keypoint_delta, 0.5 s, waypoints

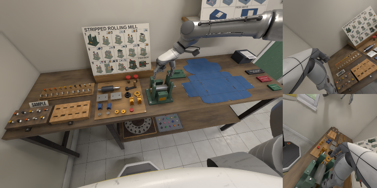R 124 423 468, 1 100 -9, -99 0 -15, 56, tips 11 2 134, 16 101 136, 7 47 80, -11 43 71. L -569 157 219, 0 100 0, 16 0 -99, 104, tips 9 10 133, 25 -112 135, 6 -113 135, -11 -113 131. Base. Head -9 51. Camera 602, 0 78 62, 100 0 0

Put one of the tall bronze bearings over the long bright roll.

R500500500535501505465500494t499489500i508511500m499548554r500500500 L500500500 B500500500
